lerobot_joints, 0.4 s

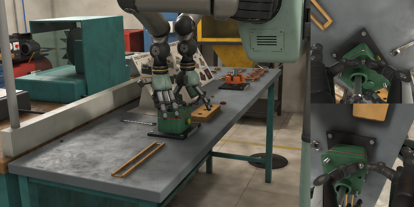R joints 95 25 -114 121 -69 -8 -9, 394 -100 92, 0 -1 -100, -98 -22 0, 12, tips 0 -17 129, 23 85 142, 0 13 130, -23 85 142. L joints 96 8 -114 99 -66 2 -41, 465 1 93, 1 0 -100, 76 -65 1, 12, tips 0 17 129, 23 -86 141, 0 -13 131, -23 -90 139. Torso joints 828. Base. Camera -183 1358 511, 43 -87 -25, -90 -44 -4
{"right_j1.pos": 94.8, "right_j2.pos": 25.4, "right_j3.pos": -113.9, "right_j4.pos": 121.2, "right_j5.pos": -69.4, "right_j6.pos": -7.8, "right_j7.pos": -9.2, "right_grip.pos": 10, "right_thumb_x.pos": 0.0, "right_thumb_y.pos": -16.6, "right_thumb_z.pos": 128.9, "right_index_x.pos": 23.0, "right_index_y.pos": 85.0, "right_index_z.pos": 141.7, "right_middle_x.pos": 0.0, "right_middle_y.pos": 13.3, "right_middle_z.pos": 130.2, "right_ring_x.pos": -23.0, "right_ring_y.pos": 84.7, "right_ring_z.pos": 141.8, "left_j1.pos": 96.3, "left_j2.pos": 8.0, "left_j3.pos": -114.5, "left_j4.pos": 98.9, "left_j5.pos": -66.0, "left_j6.pos": 1.8, "left_j7.pos": -40.5, "left_grip.pos": 10, "left_thumb_x.pos": 0.0, "left_thumb_y.pos": 17.0, "left_thumb_z.pos": 129.1, "left_index_x.pos": 23.0, "left_index_y.pos": -86.4, "left_index_z.pos": 141.4, "left_middle_x.pos": 0.0, "left_middle_y.pos": -13.0, "left_middle_z.pos": 130.8, "left_ring_x.pos": -23.0, "left_ring_y.pos": -90.1, "left_ring_z.pos": 139.2, "t1.pos": 828.3, "forward.pos": 0.0, "left.pos": 0.0, "turn_left.pos": 0.0}

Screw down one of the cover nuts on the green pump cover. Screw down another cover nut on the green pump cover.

{"right_j1.pos": 95.5, "right_j2.pos": 25.2, "right_j3.pos": -114.8, "right_j4.pos": 121.1, "right_j5.pos": -68.5, "right_j6.pos": -7.4, "right_j7.pos": -24.6, "right_grip.pos": 6, "right_thumb_x.pos": 0.0, "right_thumb_y.pos": -13.5, "right_thumb_z.pos": 127.4, "right_index_x.pos": 23.0, "right_index_y.pos": 101.0, "right_index_z.pos": 130.0, "right_middle_x.pos": 0.0, "right_middle_y.pos": 9.7, "right_middle_z.pos": 128.3, "right_ring_x.pos": -23.0, "right_ring_y.pos": 101.4, "right_ring_z.pos": 130.1, "left_j1.pos": 94.5, "left_j2.pos": 8.8, "left_j3.pos": -112.1, "left_j4.pos": 98.2, "left_j5.pos": -68.3, "left_j6.pos": 0.7, "left_j7.pos": -26.2, "left_grip.pos": 7, "left_thumb_x.pos": 0.0, "left_thumb_y.pos": 14.2, "left_thumb_z.pos": 128.2, "left_index_x.pos": 23.0, "left_index_y.pos": -102.4, "left_index_z.pos": 129.4, "left_middle_x.pos": 0.0, "left_middle_y.pos": -10.8, "left_middle_z.pos": 129.3, "left_ring_x.pos": -23.0, "left_ring_y.pos": -102.2, "left_ring_z.pos": 129.8, "t1.pos": 828.2, "forward.pos": 0.1, "left.pos": 0.2, "turn_left.pos": 0.0}
